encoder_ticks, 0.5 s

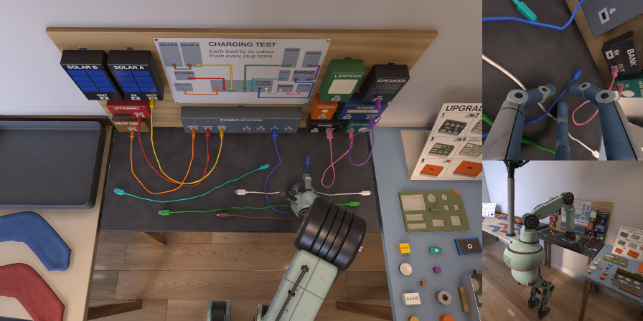R joints 23 49 122 -25 -54 65, 524 -157 790, 81 0 -58, 28 -87 40, 28, tips 0 -21 147, 19 11 147, -20 11 147. Torso joints 263. Base. Camera 178 31 1877, 35 2 -94, 9 -100 1
2308,2603,3431,1763,1435,2789,28,0,-21,147,19,11,147,-20,11,147,263,0,0,2048

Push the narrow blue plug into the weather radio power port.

2267,2581,3385,1862,1507,2804,27,0,-22,147,18,10,146,-19,11,147,263,0,0,2048
